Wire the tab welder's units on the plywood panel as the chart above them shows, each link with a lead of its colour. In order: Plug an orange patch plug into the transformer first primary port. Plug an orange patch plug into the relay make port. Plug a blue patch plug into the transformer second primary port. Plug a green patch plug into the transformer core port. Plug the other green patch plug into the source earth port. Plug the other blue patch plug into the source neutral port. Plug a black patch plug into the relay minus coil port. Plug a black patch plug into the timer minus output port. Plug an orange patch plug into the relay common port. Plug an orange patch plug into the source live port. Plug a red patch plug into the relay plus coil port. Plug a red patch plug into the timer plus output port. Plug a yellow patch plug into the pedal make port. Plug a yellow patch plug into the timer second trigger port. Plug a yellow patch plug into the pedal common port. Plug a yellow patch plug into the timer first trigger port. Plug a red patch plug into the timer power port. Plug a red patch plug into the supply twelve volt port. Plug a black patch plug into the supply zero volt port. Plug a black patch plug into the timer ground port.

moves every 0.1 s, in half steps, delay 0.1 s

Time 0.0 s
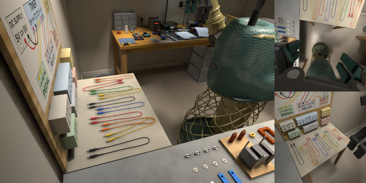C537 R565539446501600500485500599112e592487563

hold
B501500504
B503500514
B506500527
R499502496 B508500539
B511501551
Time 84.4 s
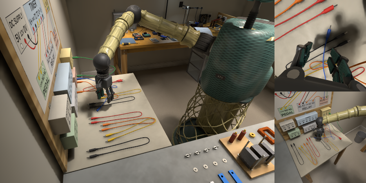C537 R454652434500600500411500546036e494560543

R450504425500492500500e489512413
R450508425501494502500e493514411
R466526446499496503500e494520434
R481542469e494524463
R492542491
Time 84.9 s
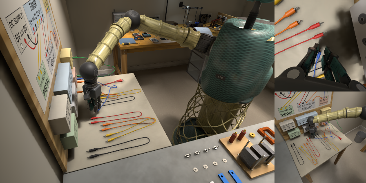C537 R443657419500600500409500542020e492565523

R499532498
R502522499
R502514499
hold
hold
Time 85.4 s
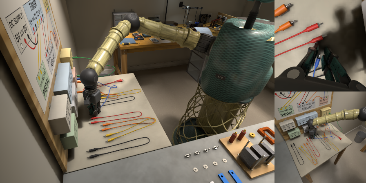C537 R443663418500600500409500542020e491566522

R501504502500500500480
hold
hold
hold
hold
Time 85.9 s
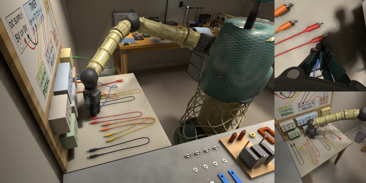C537 R443663418500600500409500542010e491567522

hold
R504500492
R510498483
R516498477
R519496478
R512496485
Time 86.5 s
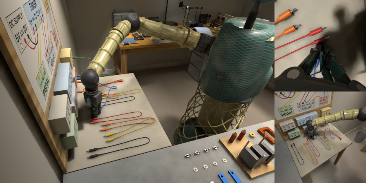C537 R446663414500600500409500542010e492566519

R504498495
hold
hold
R502498499500500500512
hold
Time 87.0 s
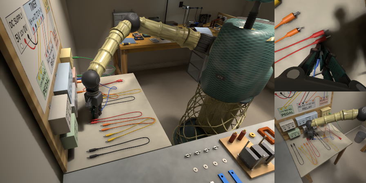C537 R446662414500600500409500542013e492565518

hold
hold
hold
R506500508e498504511
R510500522e497502528
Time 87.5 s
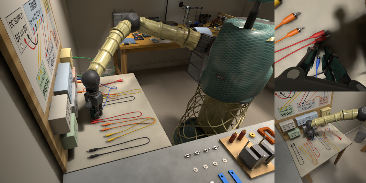C537 R447663414500600500409500542022e492566519

R515500533e499496537
R519500538e499496542
R520500537
R518500534
R511502524
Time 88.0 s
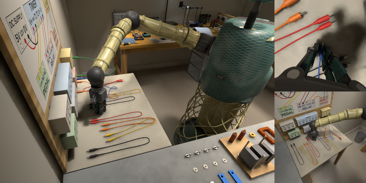C537 R451663424500600499409500542022e492564530

R505504511
hold
hold
hold
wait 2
R502504499500500500478
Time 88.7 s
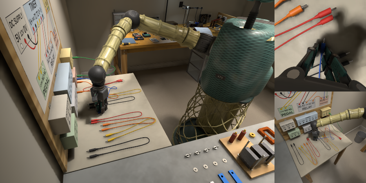C537 R451663425500600499409500542022e492564531

hold
hold
R500504500
hold
hold
R509494520500502500500
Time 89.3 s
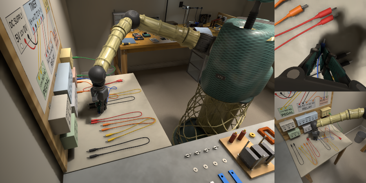C537 R452663425500600499409500542010e492564531

R517480539500508500500
R518444541500516500500e511476553
R515412536500522500500e515468550
R505400540502526499500e518464555
R497398553502528499500e520466561
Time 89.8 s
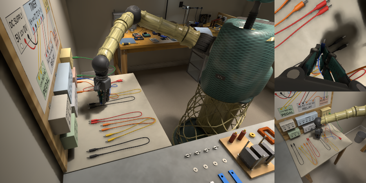C537 R455647436499600499417500556010e495557546

R492400563500530500500e522472568
R491404569500530500500e524476568
R491406572502530499500e526480567
R487408574502530499500e524486564
R483410574502530499500e524488561
